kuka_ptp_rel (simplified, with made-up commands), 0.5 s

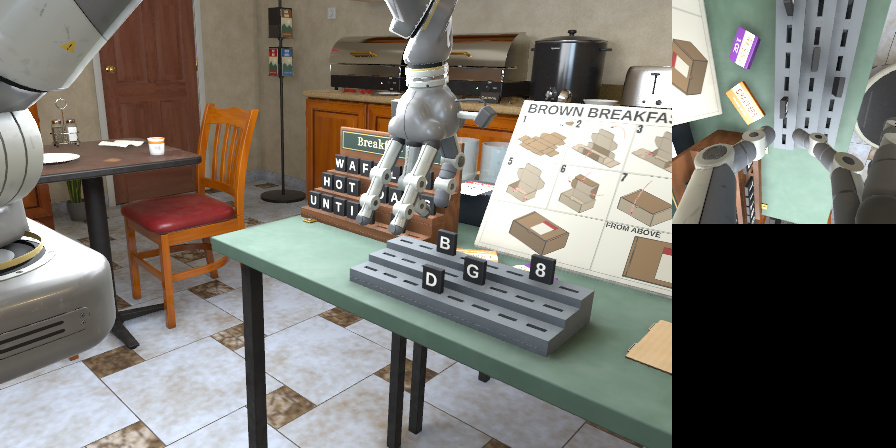R joints 61 43 65 98 152 -68 41, 641 -149 131, 17 -1 -98, -98 7 -17, 22, tips 0 -24 176, 30 124 157, 0 22 178, -30 124 157. Torso joints 652. Base. Camera -73 -571 340, 72 63 -29, 66 -75 1

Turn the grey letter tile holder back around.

PTP_REL {A1 8.95, A2 2.41, A3 3.52, A4 -0.75, A5 2.02, A6 -7.50, A7 -5.02}
GRIP(22.3)
